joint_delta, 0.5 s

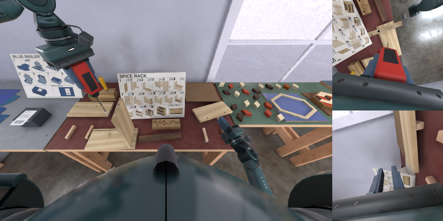R joints -15 13 12 94 -59 28 -17, 479 -307 897, 96 27 0, 0 0 -100, 20. L joints 120 56 -104 103 109 -98 107, 435 272 1182, -1 0 -100, -87 49 1, 42. Torso joints 478. Base. Head 0 49. Camera 108 0 1403, 66 0 -75, 0 -100 0

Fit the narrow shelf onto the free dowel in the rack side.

R498588392529525318561550 L501500501499501499500490 B500500500 E500500
